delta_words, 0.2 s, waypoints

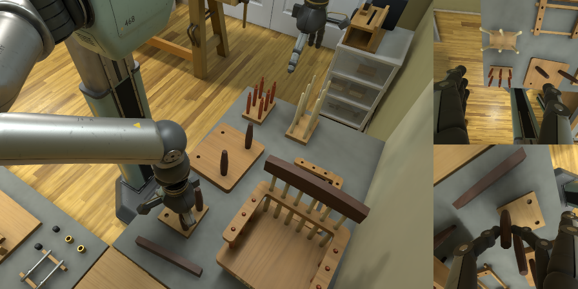R -91 710 322, 1 100 0, -57 1 82, 14, tips 0 -17 144, 23 94 137, 0 15 146, -23 95 135. L 248 506 728, 0 100 0, -54 0 -84, 126, tips 0 76 145, 23 -74 147, 0 -74 147, -23 -74 147. Base. Camera 823, 0 79 61, 100 0 0

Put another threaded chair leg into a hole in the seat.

R up 60 tipaway 0 close 13t500529483i500490506m500457469r500491506 L away 1 tipaway 0 B500501500
